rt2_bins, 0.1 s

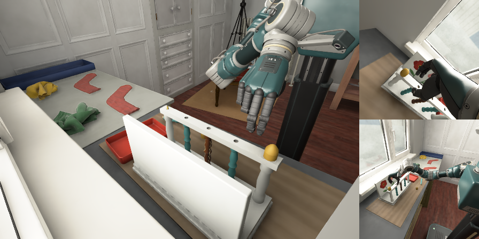R 594 21 242, 12 -2 -99, 99 13 11, 37, tips 14 21 124, 23 73 125, 6 73 125, -10 40 66, -21 39 59. Base. Camera 952 134 484, -59 -59 -55, -68 73 -5

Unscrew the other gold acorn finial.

0 134 135 131 130 133 118 156 128 128 128 128 128 128 128 128 128 128 128 128 128 128 128 128 128 128
